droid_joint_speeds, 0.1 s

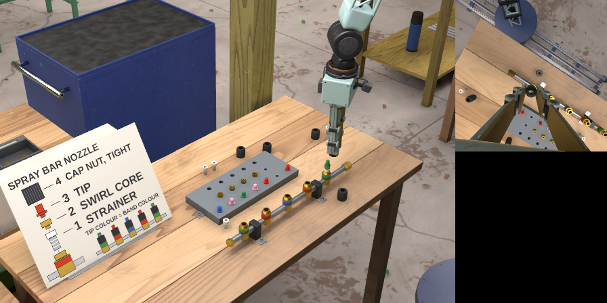R joints -6 37 126 0 18 -156, 629 59 175, -1 0 -100, 32 95 0, 29. Torso joints 249. Base. Camera 890 1667 1248, 3 -82 -57, -100 -4 0

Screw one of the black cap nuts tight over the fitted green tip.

[-0.01, 0.09, -0.09, -0.04, 0.03, -0.53, 0.89, 0.000, 0.000, 0.000, 0.00]
